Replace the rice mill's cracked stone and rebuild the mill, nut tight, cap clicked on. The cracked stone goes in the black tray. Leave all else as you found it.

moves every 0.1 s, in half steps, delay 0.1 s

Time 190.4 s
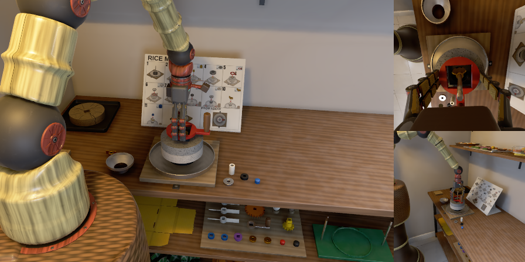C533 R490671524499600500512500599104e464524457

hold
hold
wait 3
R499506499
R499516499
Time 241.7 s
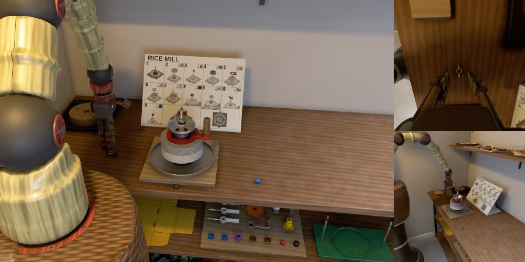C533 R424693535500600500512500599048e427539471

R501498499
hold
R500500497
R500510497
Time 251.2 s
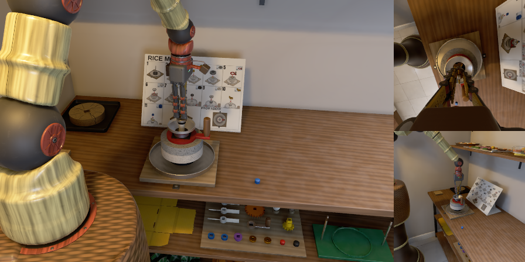C533 R490654524500600500531500595018e461514451

R498498496500576500500
R497498497500594500500
R497498497500596500500
R497498497500598500500
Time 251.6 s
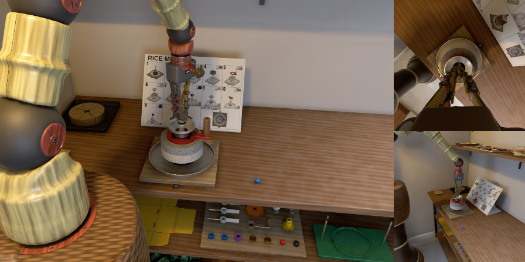C533 R490654524500600500580500561018e461514451

R497498497500590500515
R499498499500558500511
hold
hold
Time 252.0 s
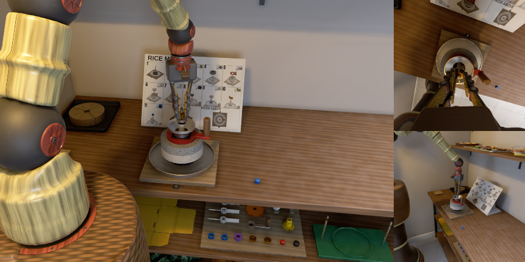C533 R490654524500600500598500521021e461514452

hold
hold
R498492496
R496478496
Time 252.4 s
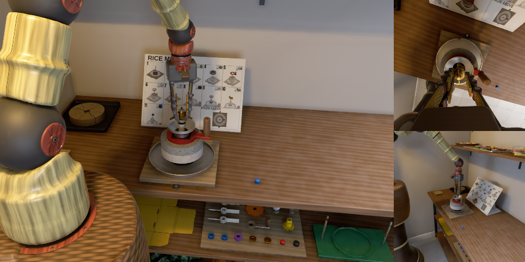C533 R490654524500600500598500522029e461514452

R493462496500500500471
R483460495
R469470489
R464484491
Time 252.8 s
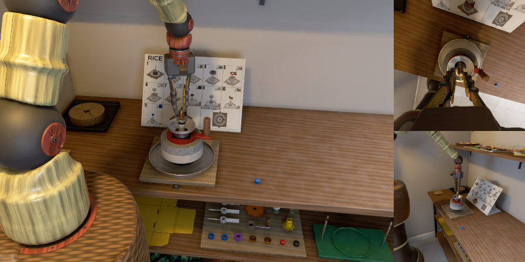C533 R487647523500600500598500521010e459510448

R469494492
R481500493
R493500496
R500508497
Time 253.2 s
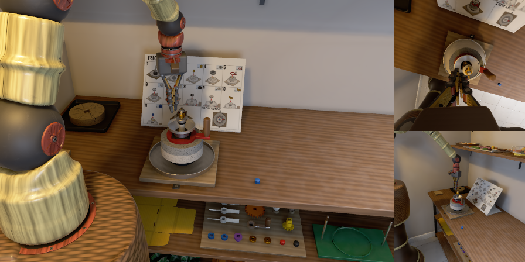C533 R483647522500600500598500522000e457509448

R500520497
R497524497
R497520503
R500510520
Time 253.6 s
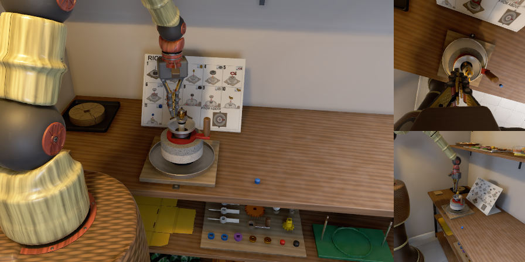C533 R483652523500600500598500522000e457512450

R505502538
R519498546
R535498542501500499500
R547498523
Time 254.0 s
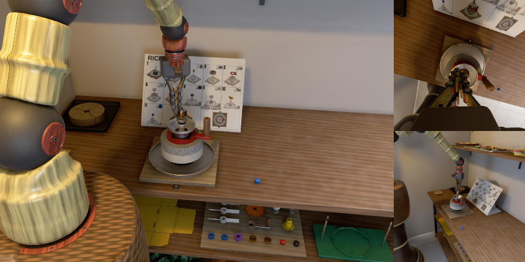C533 R487653532500600500598500522000e460517455

R551494502
R542494468
R524496443
R507496452
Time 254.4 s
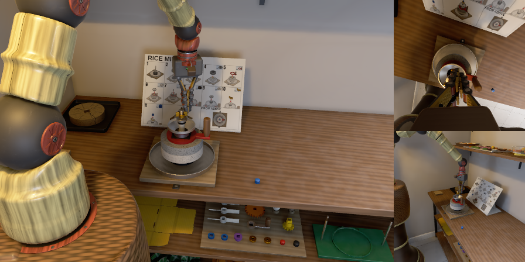C533 R496653528500600500598500521000e464516453

R500496477
R496498496
hold
R497500494
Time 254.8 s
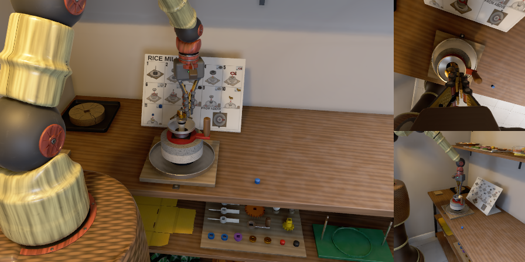C533 R496653525500600501598500522000e464515452

R504500467
R504498440
R486496442
R461492465
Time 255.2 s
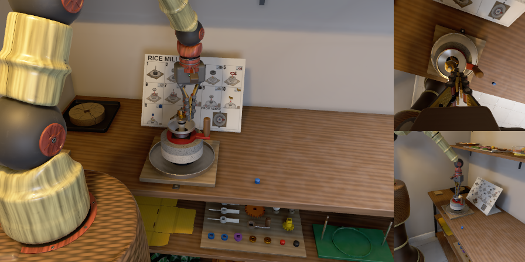C533 R497653517500600501598500521000e464511447

R442498491
R438498513
R450498532
R467498543
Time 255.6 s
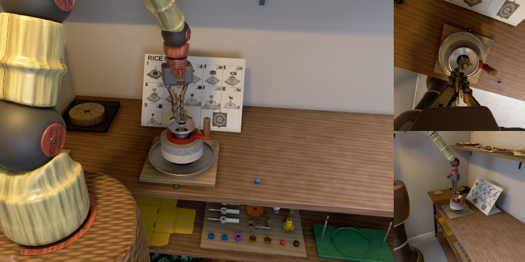C533 R485653519501600500598499521000e458511448

R485498550
R501496551
R519496549
R538496542
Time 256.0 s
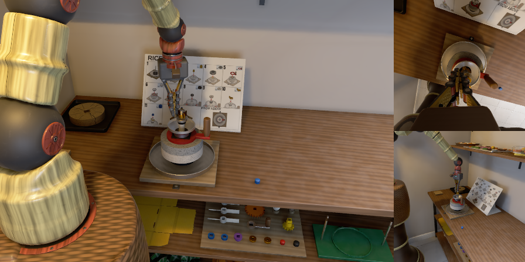C533 R485653530500600500598500521000e458516454

R550498523
R551496502
R540496467
R524496437
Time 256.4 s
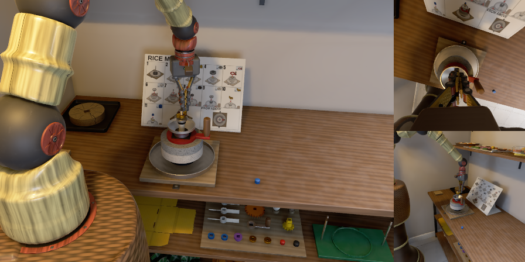C533 R495654531500600500598500521000e464518455

R514496422
R507494423
R485496444
R461498468
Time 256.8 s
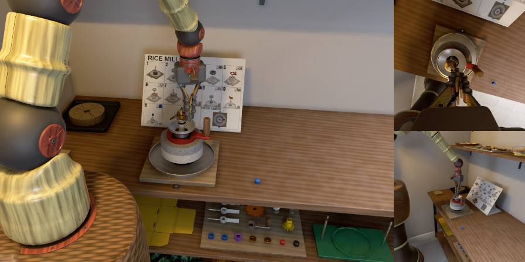C533 R497653517500600501598500521000e464512447

R443502493
R437500511
R447498529
R464496543
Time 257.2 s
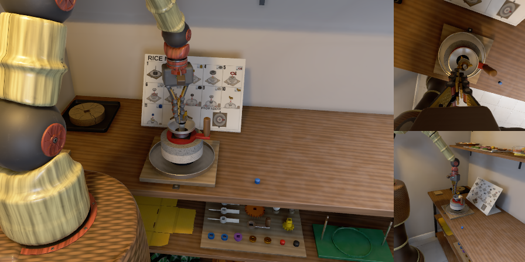C533 R485654519501600500598499521000e458511448

R485496550
R501496551
R519496549
R536498543
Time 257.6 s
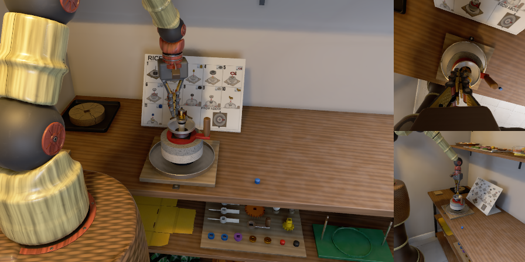C533 R485654530500600500598500521000e458516454

R550498523
R552496500
R540494467
R524496437
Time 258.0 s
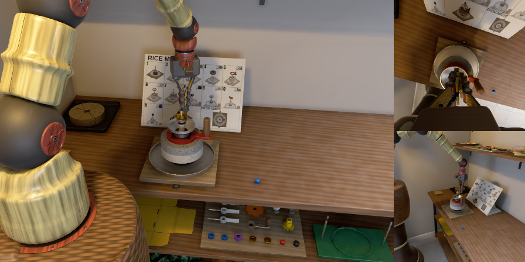C533 R495654531500600500598500521000e464518455

R514496422
R507496423
R485496444
R461498468
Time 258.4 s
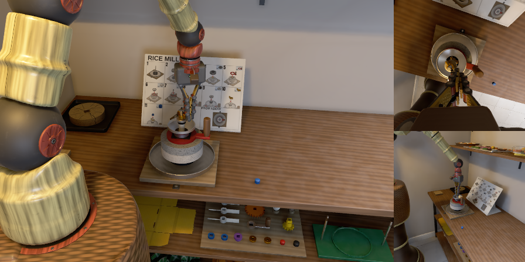C533 R497654517500600501598500521000e464512447

R443500493
R437500511
R447498529
R464496540
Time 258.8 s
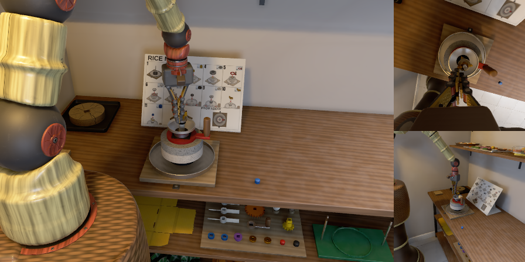C533 R485654519501600500598499521000e458511449

R485496550
R503496552
R521496550
R538498542
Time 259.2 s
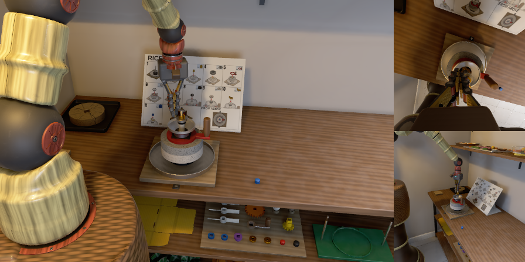C533 R485654530500600500598500521000e459516455

R549498522
R550498500
R540494467
R524492443
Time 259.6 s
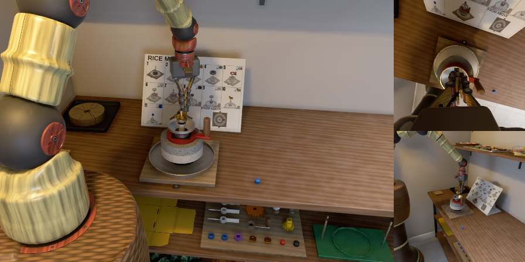C533 R495655531500600500598500521000e464518455

R507476452
R497460477499500499540
R483452495499500499540
R473456496499500499540
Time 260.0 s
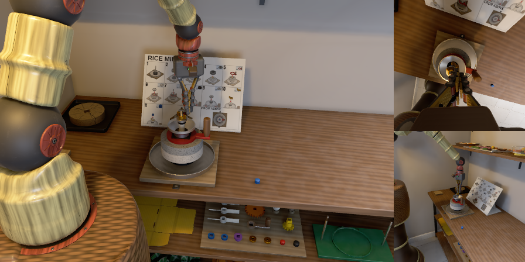C533 R496649525500600500598500521000e463514451

R470470494500500500540
R472486492499500501540
R481496490499500501540
R493498496500500500540
